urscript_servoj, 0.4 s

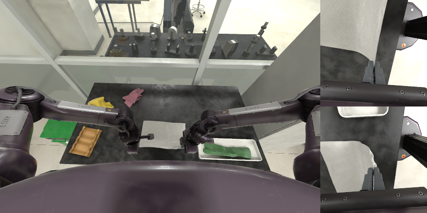R joints 76 45 -125 118 -43 -24 -118, 294 -129 930, 0 17 -98, -100 0 0, 2. L joints 71 37 -116 115 -60 -29 74, 292 128 930, 0 0 -100, -100 -1 0, 2. Torso joints 926. Base. Head 0 58. Camera 125 0 1623, 53 0 -85, 0 -100 0
servoj([1.3322, 0.7824, -2.1794, 2.0571, -0.7444, -0.4157, -2.0615]) # right
rq_move(249) # right
servoj([1.2361, 0.6507, -2.0250, 2.0094, -1.0557, -0.5086, 1.2890]) # left
rq_move(251) # left
set_torso([0.926])
set_base([0.000, 0.000, 0.0000])
set_head([0.0004, 1.0106])

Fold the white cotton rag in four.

servoj([1.3454, 0.7635, -2.1577, 2.0254, -0.7859, -0.3930, -2.0137]) # right
rq_move(255) # right
servoj([1.2490, 0.6291, -2.0057, 1.9624, -1.0752, -0.4701, 1.2684]) # left
rq_move(255) # left
